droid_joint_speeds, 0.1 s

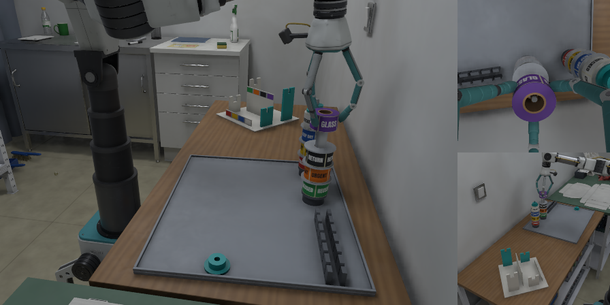R joints 74 43 -61 76 76 -97 -27, 696 -348 222, 8 9 -99, 57 81 12, 52, tips 0 -32 199, 27 15 199, -29 17 199. Torso joints 423. Base. Camera 604 -1086 466, -14 90 -42, 99 16 1

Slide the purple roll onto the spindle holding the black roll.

[-0.13, -0.01, -0.02, -0.02, -0.06, 0.13, -0.02, 0.79, 0.000, 0.000, 0.000, 0.000, 0.016, 0.000, 0.000, 0.000, 0.000, 0.000, 0.000, 0.000, 0.00]
